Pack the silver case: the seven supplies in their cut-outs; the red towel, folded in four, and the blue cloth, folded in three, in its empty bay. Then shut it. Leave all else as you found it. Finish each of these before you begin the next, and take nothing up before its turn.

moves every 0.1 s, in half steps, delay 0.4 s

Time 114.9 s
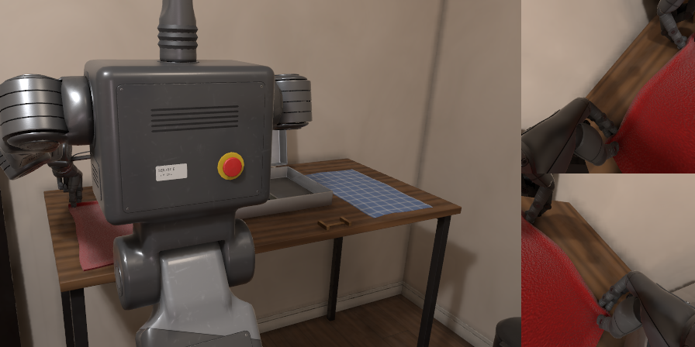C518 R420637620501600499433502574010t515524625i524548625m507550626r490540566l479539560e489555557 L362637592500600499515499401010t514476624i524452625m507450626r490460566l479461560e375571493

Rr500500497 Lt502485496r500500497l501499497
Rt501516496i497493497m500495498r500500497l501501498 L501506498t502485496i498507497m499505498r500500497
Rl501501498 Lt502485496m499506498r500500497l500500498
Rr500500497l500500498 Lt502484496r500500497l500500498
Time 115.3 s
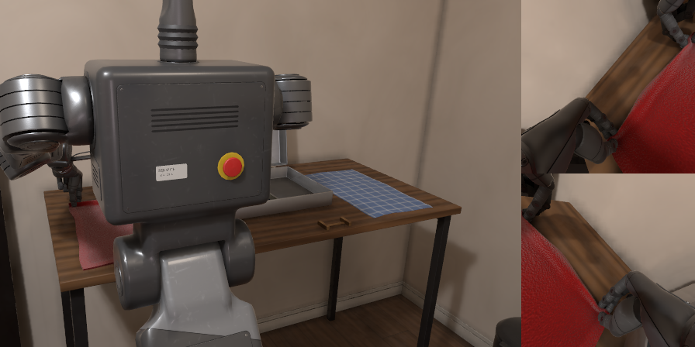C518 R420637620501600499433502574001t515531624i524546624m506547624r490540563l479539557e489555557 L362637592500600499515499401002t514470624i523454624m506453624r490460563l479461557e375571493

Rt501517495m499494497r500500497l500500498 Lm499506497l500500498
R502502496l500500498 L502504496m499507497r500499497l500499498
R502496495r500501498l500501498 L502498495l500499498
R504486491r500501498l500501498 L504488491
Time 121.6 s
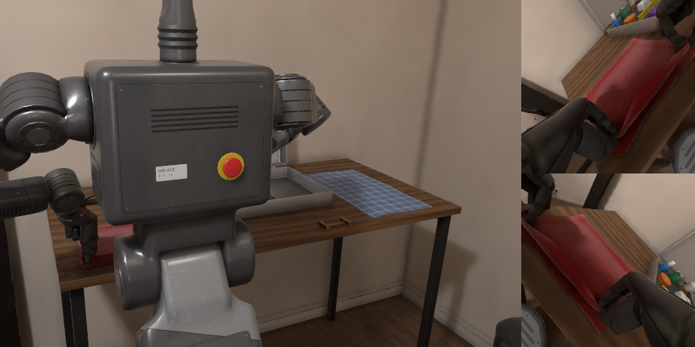C518 R461634531501600499433502574003t516534623i524552625m506552624r490542559l479540554e534555559 L404635503500600499514499401003t516466623i524448625m506448624r490459559l479460554e347581427

Rl500500501 Lr500500502
Lr500500502l500500501
hold
R499494502 L501494503r500501501
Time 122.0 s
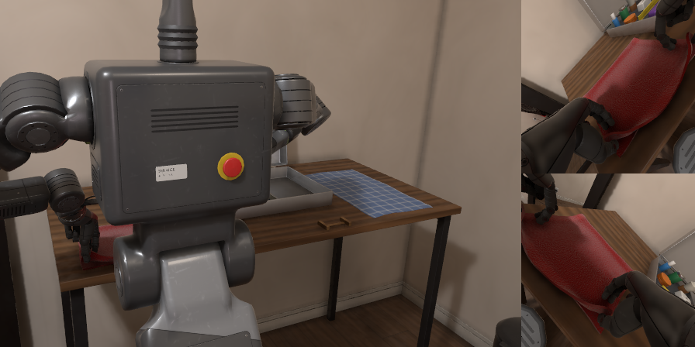C518 R461635531501600499433502574026t515526624i524567625m506567625r490540566l479539559e534555559 L404635503500600499514499401026t515474625i523433626m506433626r490459564l478460558e347581427

R498486504 L500486504l501501501
R497474507 L497474507
R495460511 L495460511
R495456511e504464506 L495456511
R496462509 L496462509
R496476505500496500500m500501500 L498476510500502500500
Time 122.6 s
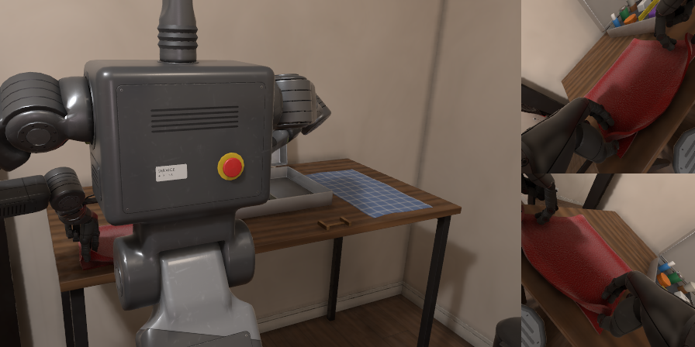C518 R461633531501600499433502574025t515526624i524567626m506567625r490540566l478539560e535553559 L404633503501600499514499401026t515474625i523433626m507433625r490460566l479461559e347580428

R492488499500490500500 L503486517500508500500
R488496492500482500500t500499500i500501500m500502500 L508496526500518500500t500501500i500499500m500498500
R482500487500472500500 L512500536500528500500
R476500485500466500500t500498500i500502500m500502500 L514502543500536500500t500502500i500498500m500498500
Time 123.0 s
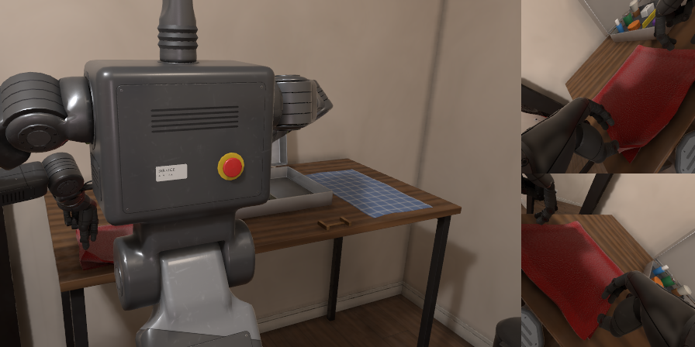C518 R460625533501600499433502574025t515526624i524567626m506567625r490540566l478539560e536547560 L403626505500600499514499401026t515474625i523433626m507433625r490460566l479461560e345578430

R472502483500462500500e482484505 L516500549500538500500
R473500481499460502500t500498500i500502500m500502500e482478505 L516500549500538500500t500502500i500498500m500498500
R473500481499462502500e487484505 L516500549500538500500
R475500482499462502500t500498500i500502500m500502500e484490502 L516500549501538498500t500502500i500498500m500498500
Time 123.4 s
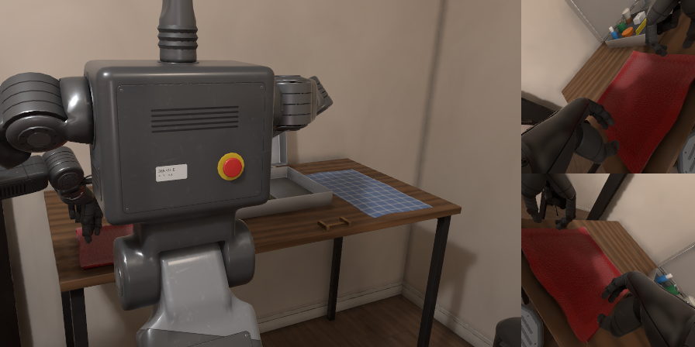C518 R457625532502600499422502563027t515526624i524568626m506569625r490540566l478539560e534545561 L405625511500600499500499400028t515474625i523432626m507431625r490460566l479461560e345577435

R472500483500462500500e479490504 L516500549501538498500
R474500484500462500500t500498500i500502500m500502500e476484505 L514500548503538499500t500502500i500498500m500498500
R473498481499462502500e469474506 L516500549502540501500t500502500
R475500482499462502500t500497500i500502500m500502500 L516500549500538500500t500503500i500498500m500498500
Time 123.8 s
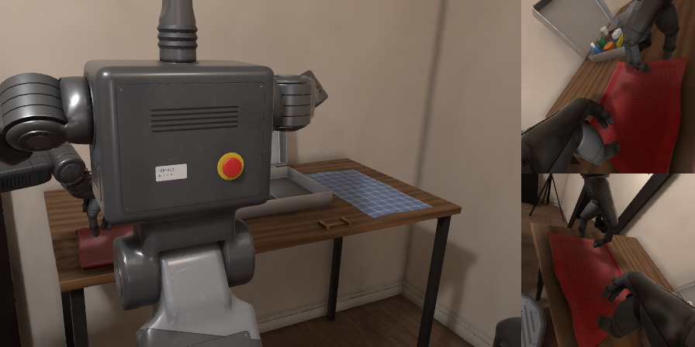C518 R451625528501600499408502540031t515524624i524570626m506571625r490540566l478539560e531542562 L408625521500600498472498404032t515476625i523430626m507430625r490460566l479461560e345575444

R475500482500462500500 L516500547500538500500t500502500
R476500480500462500500i499502500m500502500 L515498546503538499500t500502500i500498500m500498500
R473500481501462503500 L516498547503538499500
R473500481499462502500t500498500i500502500m500502500 L516500547500538500500t500502500i500498500m500498500
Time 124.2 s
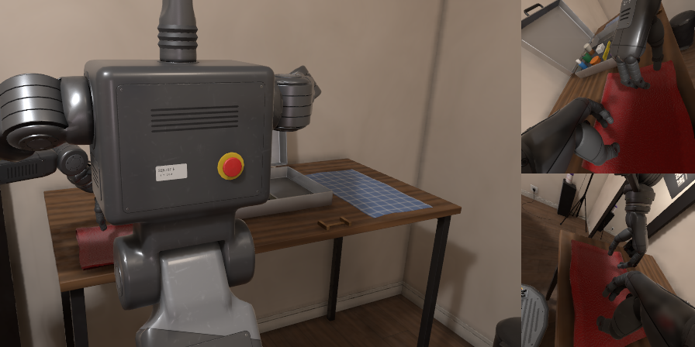C518 R446625525501600500401501514035t515522624i524572626m506573625r490540566l478539560e524538563 L411626531500600499447499415036t515478625i523428626m507427625r490460566l479461560e346572455

R474500480500462500500 L516500549500540500500e528488561
R475506482500462500500t501497500i500502500m500502500 L515506546502538501500t500502500i500498500m500498500
R475520482500462500500m500501500 L515520544502536501500
R481532485500470500500 L513532534501530498500
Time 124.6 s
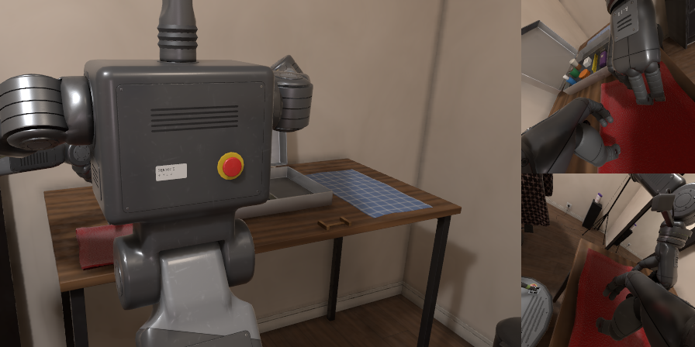C518 R440626521501600500401501487040t514520624i523574626m506575625r490540566l478539560e515532563 L414626541500600499427500432040t515481625i523426626m507425626r490460566l479461560e350571466

R489534491500484500500 L509534519501518498500
R498528495499494502500 L504526506
L503512499
hold
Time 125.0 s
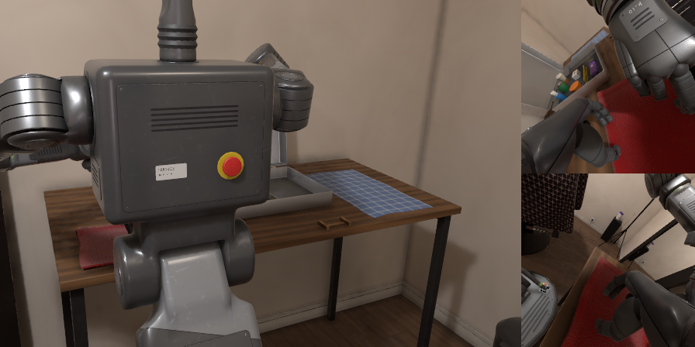C518 R435629518501600500408501461044t515517624i524576626m506577625r490540566l478539560e501527561 L417629551500600499412499453044t514482625i523424626m507423626r490460566l479461560e358571477

hold
hold
hold
hold
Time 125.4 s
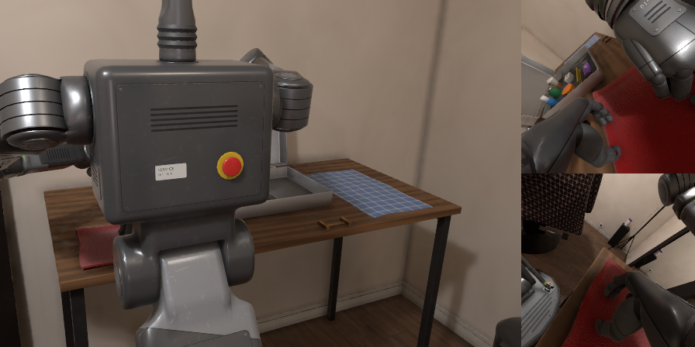C518 R434634517500600500410500457045t515517624i523576626m506577625r490540566l478539560e500530561 L417634553500600500410500457044t514483625i523424626m507423626r490460566l479461560e359573477

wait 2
R503500493 L502498495
R505502485 L505500489
R506504481501498498500 L507504485501498503500
R504508486 L504508491
R502510495 L502510495
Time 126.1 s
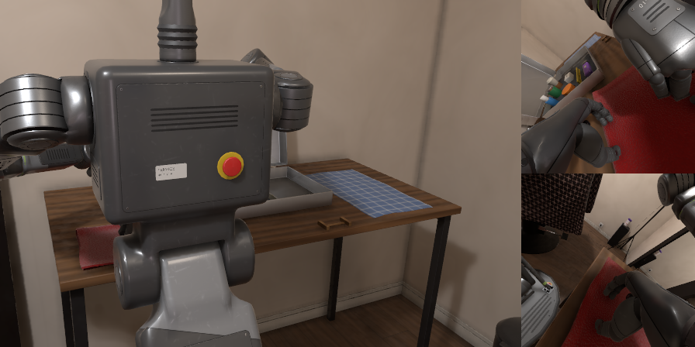C518 R434634517500600500410500457045t515517624i523576626m506577625r490540566l478539560e500531562 L417634553500600500410500457044t514483625i523424626m507423626r490460566l479461560e359573477

R501510498 L501510498
R501506498 L503508499
R501506498 L501508498
Rt499500500 L501508498
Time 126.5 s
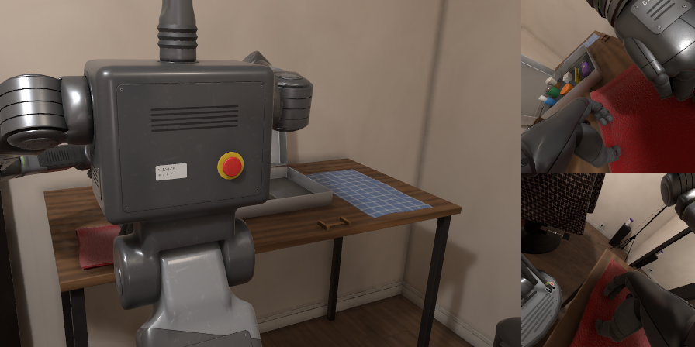C518 R435635515501600500410501456045t515517624i523576626m506577625r490540566l478539560e500533562 L418635551499600500410499456044t514483625i523423626m507423626r490460566l479461560e359574476

Ri501501500 Lt501500500m499499500
Rt499501500i501502500m500501501
hold
Li501498500
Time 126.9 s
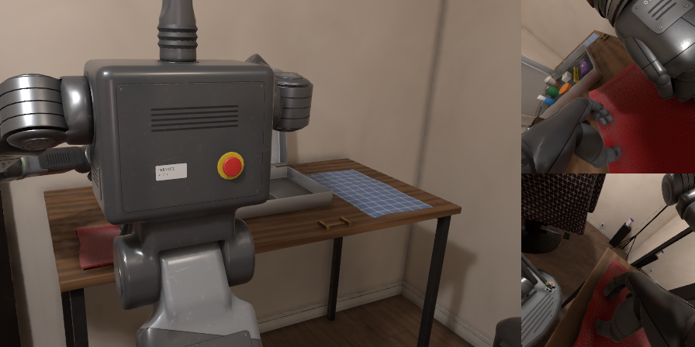C518 R435636514501600500410501456044t515516624i523576625m506576625r490540566l478539560e500534562 L418636551499600501410500456044t514483625i523424626m507424625r490460566l479461560e359574476

hold
Rt500501500
R501504498501500498500i501502500m500502501 Li501498500
Lm500498501
Rt500503500i500499500m500499500 Lt501497500i500501500m500501501
Rt500505500i500496500m500495500 Lt500495500i500504500m500504501
Rt500505500 Lm500505500
Rt500505500i500496500m500495500 Lt500495500i500504500m500505500
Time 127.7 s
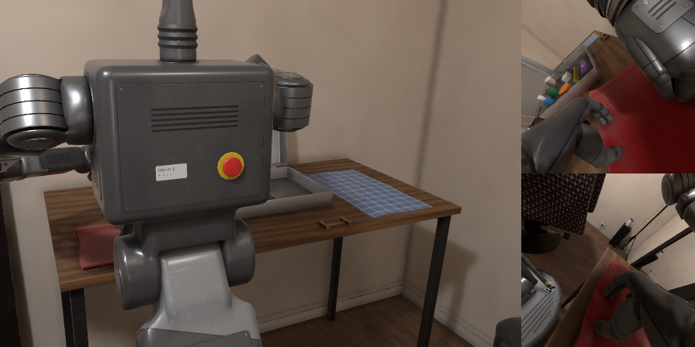C518 R435636514501600500410501456044t515516624i524576625m506576625r490540566l478539560e499534562 L418636551499600501410500456045t515483625i524424625m506424625r490460566l479461560e359575476

R502504501t500505500i500496500m500495500 Lt500495500i500504500m500505500
Rt500505500i500496500m500495500 L499508497t500495500i500504500m500505500
Rt500505500i500496500m500495500 Lt500494500i500504500m500505500
Rt500505500i500496500m500495500 Lt500494500i500504500m500505500
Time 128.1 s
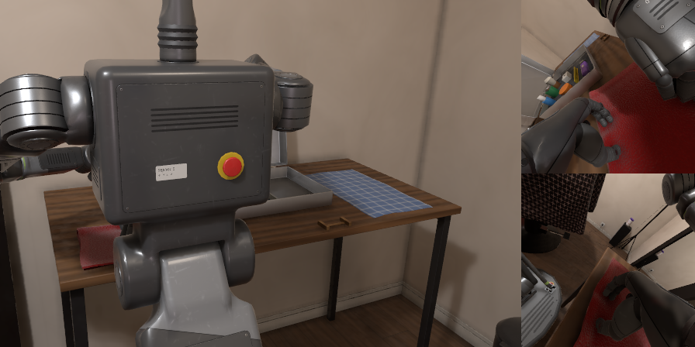C518 R435636514501600500410501456038t515520624i524573625m506573625r490540566l478539560e499534562 L418636551500600501410500456039t515481625i524427625m506427625r490460566l479461560e359575476

Rt500506499i500496500m500495500 Lt500493499i500504500m500505500
R502506501t500506499i500496500m500495500 Lt500493499i500505500m500505500
Rt500506500i500496500m500495500 L499506497t500493499i500504500m500505500
Ri500496500m500495500 Lt500495500i500505500m500505500
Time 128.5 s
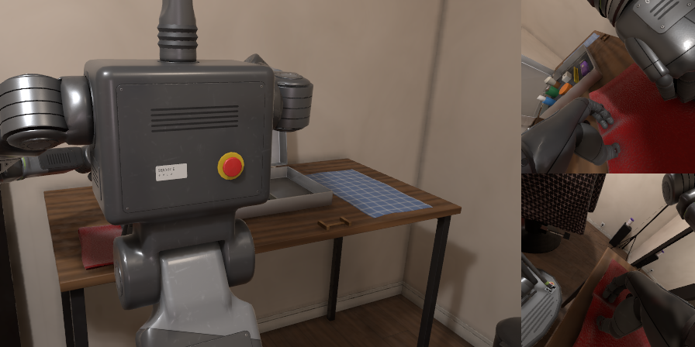C518 R435636514501600500410501456029t515523625i524568625m506568625r490540566l478539560e499534561 L418636551499600501410500456031t515477625i524431625m506432625r490460566l479461560e359575476

R504504502t500504500i500496500m500495500 Lt500496500i500505500m500505500
Rt500506499i500496500m500495500 L499508497t500496500i500505500m500506500
Rt500507499i500496500m500495500 Lt500494500i500505500m500506500
Ri500496500m500495500 Li500505500m500506500
